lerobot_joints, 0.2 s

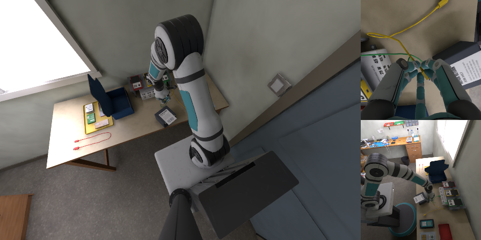R joints -6 31 114 -18 34 -89, 553 14 958, 6 -16 -98, -33 93 -18, 16, tips 0 -16 147, 15 -5 147, 10 13 147, -10 13 147, -15 -5 146. Torso joints 766. Base. Camera 0 159 1692, 42 -21 -89, -44 -90 0
{"j1.pos": -6.5, "j2.pos": 31.1, "j3.pos": 113.9, "j4.pos": -17.7, "j5.pos": 33.8, "j6.pos": -88.5, "grip.pos": 10, "thumb_x.pos": 0.0, "thumb_y.pos": -15.9, "thumb_z.pos": 146.9, "index_x.pos": 14.8, "index_y.pos": -4.9, "index_z.pos": 146.7, "middle_x.pos": 10.2, "middle_y.pos": 12.7, "middle_z.pos": 146.8, "ring_x.pos": -10.2, "ring_y.pos": 12.7, "ring_z.pos": 146.7, "little_x.pos": -14.8, "little_y.pos": -4.5, "little_z.pos": 146.0, "t1.pos": 765.5, "forward.pos": 0.0, "left.pos": 0.0, "turn_left.pos": 0.0}

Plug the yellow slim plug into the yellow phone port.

{"j1.pos": -3.1, "j2.pos": 29.3, "j3.pos": 118.0, "j4.pos": -18.5, "j5.pos": 29.2, "j6.pos": -101.6, "grip.pos": 1, "thumb_x.pos": 0.0, "thumb_y.pos": -16.7, "thumb_z.pos": 146.7, "index_x.pos": 14.8, "index_y.pos": -5.0, "index_z.pos": 146.8, "middle_x.pos": 3.4, "middle_y.pos": 11.6, "middle_z.pos": 144.7, "ring_x.pos": -3.2, "ring_y.pos": 12.7, "ring_z.pos": 144.7, "little_x.pos": -15.1, "little_y.pos": -4.5, "little_z.pos": 146.1, "t1.pos": 765.5, "forward.pos": 0.1, "left.pos": 0.0, "turn_left.pos": 0.0}
